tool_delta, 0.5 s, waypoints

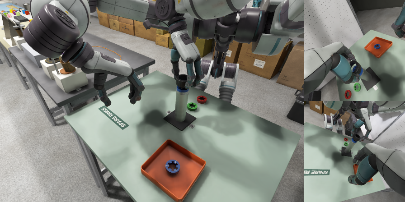R -109 328 440, 0 100 0, 95 0 31, 56, tips 22 19 153, 30 96 155, 6 96 155. L 107 338 562, 0 100 1, -55 0 84, 50, tips 21 -22 153, 30 -92 155, 6 -92 155. Camera 544, -2 61 79, 100 3 0

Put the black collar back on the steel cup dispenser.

R500500500500500500501t500500500i500500500m500500500 L499501506500500500485t501488499i500508499m500504499
